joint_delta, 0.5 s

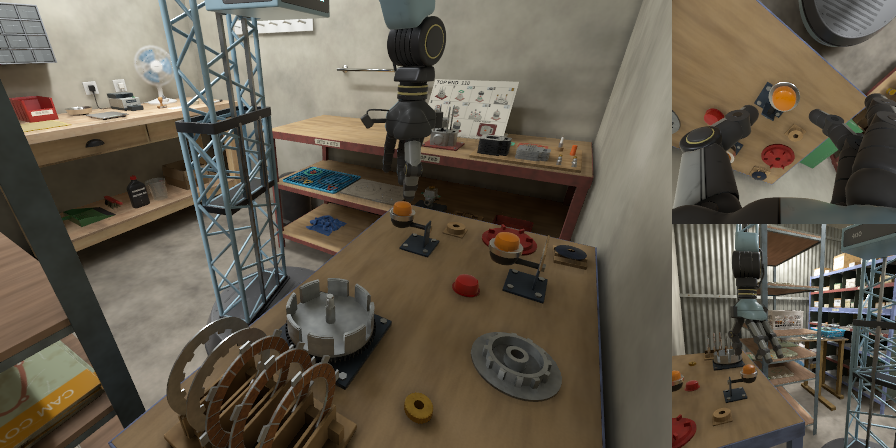R joints 53 68 28 118 81 -26 131, 513 -228 970, 1 -1 -100, -30 95 -1, 70, tips 0 -48 176, 30 109 168, 0 46 178, -30 112 167. Torso joints 873. Camera 599 -951 1238, -29 84 -46, 95 32 -1

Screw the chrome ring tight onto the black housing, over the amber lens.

R510437517532589505284502t500498500i500516489m500501500r500512490
